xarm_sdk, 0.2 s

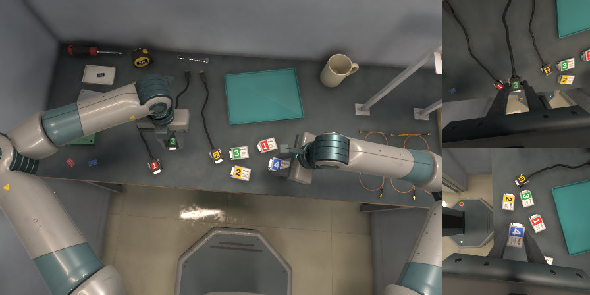R 478 -83 864, 4 27 -96, 98 -19 -1, 41. L 512 243 902, -16 -3 -99, 5 -100 2, 39. Camera 286 81 1771, 25 2 -97, 8 -100 0
right.set_servo_cartesian([477.9, -82.9, 863.8, -179.2, -16.0, 79.0])
right.set_gripper_position(272)
left.set_servo_cartesian([511.8, 243.4, 902.2, 178.8, 9.1, 2.6])
left.set_gripper_position(259)

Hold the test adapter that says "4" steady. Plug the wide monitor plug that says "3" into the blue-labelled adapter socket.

right.set_servo_cartesian([491.6, -74.3, 893.0, -175.2, -20.7, 78.2])
right.set_gripper_position(10)
left.set_servo_cartesian([528.9, 228.9, 948.2, 172.3, 3.0, 0.6])
left.set_gripper_position(0)
